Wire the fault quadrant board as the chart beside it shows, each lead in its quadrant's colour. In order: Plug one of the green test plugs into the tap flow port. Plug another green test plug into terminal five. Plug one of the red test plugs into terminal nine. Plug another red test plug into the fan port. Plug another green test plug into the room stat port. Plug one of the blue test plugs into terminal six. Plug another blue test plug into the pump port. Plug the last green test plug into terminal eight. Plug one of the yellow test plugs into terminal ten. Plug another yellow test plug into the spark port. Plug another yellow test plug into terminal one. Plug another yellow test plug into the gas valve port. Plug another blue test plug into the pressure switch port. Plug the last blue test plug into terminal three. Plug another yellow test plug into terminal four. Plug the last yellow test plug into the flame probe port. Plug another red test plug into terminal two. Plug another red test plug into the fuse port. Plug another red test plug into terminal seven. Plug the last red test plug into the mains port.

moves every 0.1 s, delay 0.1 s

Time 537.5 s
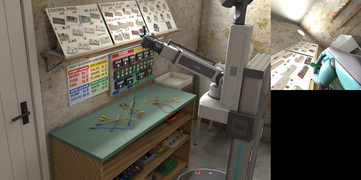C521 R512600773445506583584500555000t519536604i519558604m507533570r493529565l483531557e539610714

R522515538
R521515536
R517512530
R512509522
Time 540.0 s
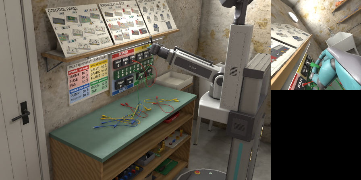C521 R527636812444531577582502558000t519535605i519558604m507533570r493529565l483531557e556630748

R505544534488497494500
R505545534488496494500
R505545533488496494500
R506545533488496494500
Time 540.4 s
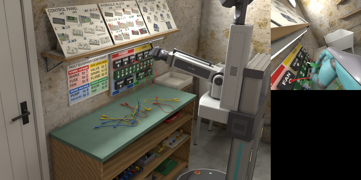C521 R530655826444547568579505561000t519535605i519558604m507533570r493529565l483531557e558638762

R506546533489495494500
R505546533489495495500
R504546533489495495500
R504546533489494495500
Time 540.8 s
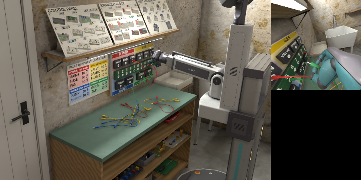C521 R532675839444561556575509565000t519535605i519558604m507533570r493529565l483531557e560647777

R504545533489494495500
R503545533490494494500
R501546534490493494500
R499546535490493495500
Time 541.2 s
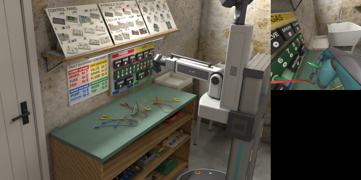C521 R534695853445572542571514569000t519535605i519558604m507533570r493529565l483531557e561657793

R497544536491492495500
R494542538491492495500
R490539539492492495500
R484530536494493496500
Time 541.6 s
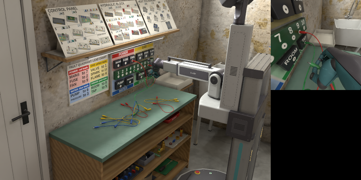C521 R533714867447581525564519575000t519535605i519558604m507533570r493529565l483531557e560668813

R481521531495494497500
R482510523t499505496
R485503515
R491499506t499504497
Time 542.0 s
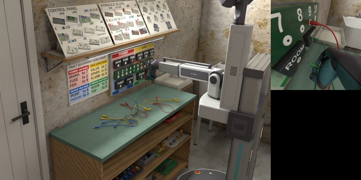C521 R526724880449585515559522578000t519535605i519558604m507533570r493529565l483531557e553674829

R497499502t499502498i501495498m500500501
Ri501496498m500500504r499501501l500500503
Rm500500505r499501502l500500504
Rm500501505r499501503l500500505
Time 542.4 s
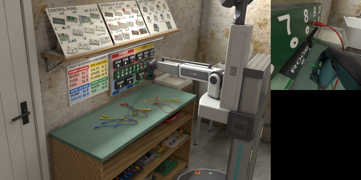C521 R524724881449585515559521578000t518535605i519558604m507533571r492529565l483531557e551674831

R499500500
R499500499
R499500499
hold
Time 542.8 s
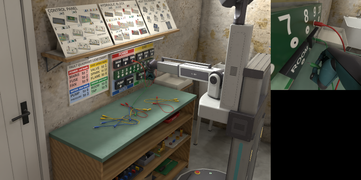C521 R524724881449585515559521578000t518535605i519558604m507534576r492530569l483531561e551674830

Rm500500502r500499500l501501502
hold
hold
R496499502500500499500
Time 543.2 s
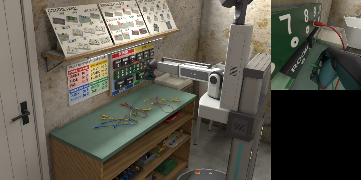C521 R524724881449585515559521578000t518535605i519558604m507533577r492529570l483531562e551674830

R492497505
R492498505499500499500
R495500504
R496500503
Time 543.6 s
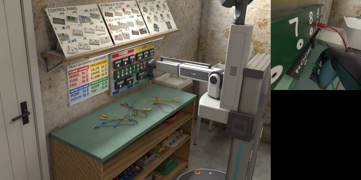C521 R521723882450585515559521578000t518535605i519558604m507533578r492529570l483531562e548673832

R497500503
R498500502
hold
R499500500
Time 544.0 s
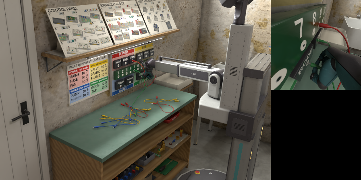C521 R520723883450585515559521578000t518535605i519558604m507533578r492529570l483531562e547673833

hold
Rt500503497i501494497r500501499
R498499502t500506496i501492496m500500499r500501498
R496499503t501508495i502490494m500499496r500500497l501500498
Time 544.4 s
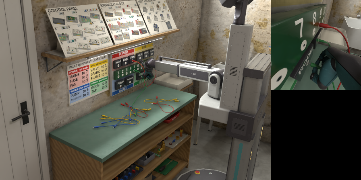C521 R520723883450585515559521578000t518535605i519558604m507533578r492529570l483531562e547673833

R494499504t501510494i502489493r500499496l501500497
R492500504t502511493i503488492m500499496r500499496l501500497
R492500504t502514491i501487491m500500496r500500496l500500498
R492500504t503515490i501486492r500500496l500500498
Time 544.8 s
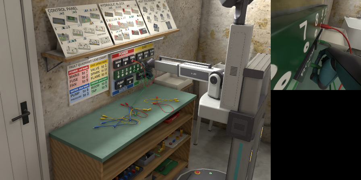C521 R519723885450585515559521578000t517536605i522556602m507533574r492529567l483531559e546673834

R492501504t503517488i503485491m500500497
R491501504500499500500t505519487i504484490
hold
Rt504518487i504483488r499500498
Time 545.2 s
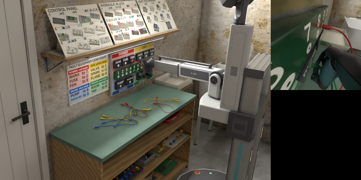C521 R518722885450585515559521578000t516536604i519556602m507533570r492529564l483531557e545673835

hold
hold
R497500499t502510494i502491495r500500499
R499500497t501500500i500500501r501500500
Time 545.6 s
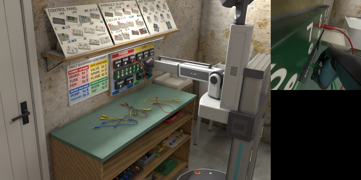C521 R517722886450585515559521578000t516537604i519556602m507532570r492529564l483531557e544673835

R499501498t500499500i499500500
Ri499500499
Rt500499499
Rt500498500i500500499r499500500
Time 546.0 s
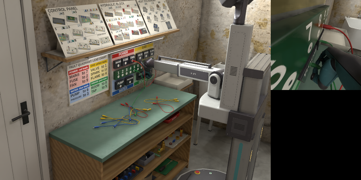C521 R517722885450585514559521578000t516535605i519559603m507532570r493529564l483531557e545673835

Rt499494499i499504501m500500501r499500501l500500501
R499500499t501493501i499507502m500500503r499500503l500500502
Rt501496500i499508502m500502511r499501509l500500505
Rt501500499i499504501m500501507l500500509
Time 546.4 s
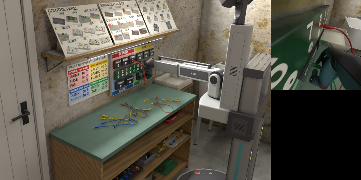C521 R517722885450585514558521578004t516529605i518564604m507532572r492529567l483531558e545673835

Rt500498499i499503501m499503509r500501505l500500506
R501499500t500494500i499505500m499503508r500502505l499501507
R502495500t500491502i499508500r500501503
R505492498t499494501r500501503l500501502
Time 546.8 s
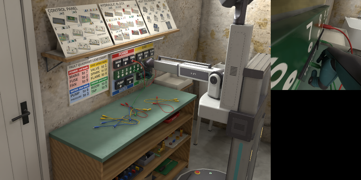C521 R518722885450585514558521578013t517525605i517571605m506536584r492530575l482531567e545673835

R512489494m500500502r500501502l500501502
R518486490i500501500m500500501l500501503
R522485484501497500500
R523487478501492500500l500500501
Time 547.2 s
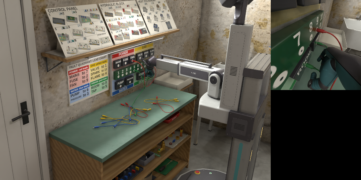C521 R523717881450585514558521579020t516521605i517575605m506536587r492532578l482533570e549669832

R521489472501487500500
R518490468502483500500t501500500
R515490465502481501500
R512491465501481501500
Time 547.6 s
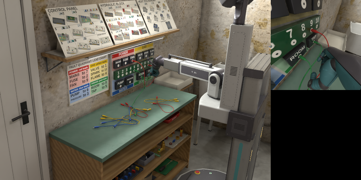C521 R532712869447585506541519589020t516521605i517575605m506536587r492532578l481532570e563665821

R510491464501480500500
R508492464502480500500
R506493464502480501500
R504494464501480501500
